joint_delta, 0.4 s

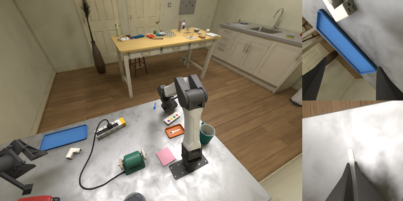R joints -7 22 114 28 116 -103, 440 -458 15, 18 -46 -87, -98 -10 -16, 8. L joints -33 -24 136 39 53 1, 306 334 105, 65 -30 -69, -19 82 -54, 75. Camera -83 -33 652, 68 -29 -67, -39 -92 0

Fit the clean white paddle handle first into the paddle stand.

R500487482545499500492
